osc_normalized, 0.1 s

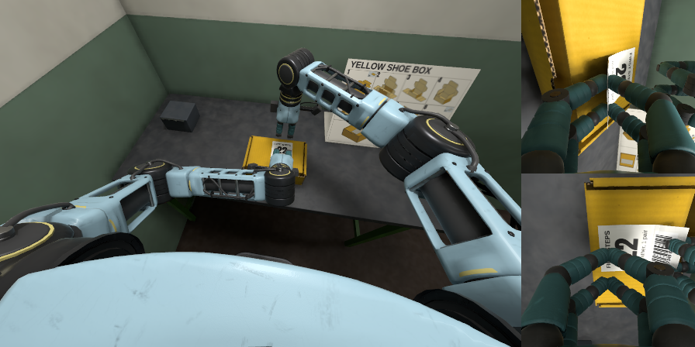R 547 -2 135, 0 0 -100, -100 0 0, 0, tips 18 -5 130, 19 5 130, -19 4 130, -19 -6 129. L 459 -3 102, 77 0 -64, 64 0 77, 0, tips 18 5 130, 19 -6 130, -19 -5 130, -19 5 130. Base. Camera 120 11 586, 49 8 -87, 16 -99 0

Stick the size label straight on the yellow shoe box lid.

[-0.005, 0.000, -0.062, 0.000, 0.000, 0.000, 1.00, 0.000, 0.000, 0.000, 0.000, 0.000, 0.000, 0.000, 0.000, 0.000, 0.000, 0.000, 0.000, 0.000, 0.000, 0.000, 0.001, 0.001, -0.006, 1.00, 0.000, 0.000, 0.000, 0.000, 0.000, 0.000, 0.000, 0.000, 0.000, 0.000, 0.000, 0.000, 0.000, 0.000, 0.000]
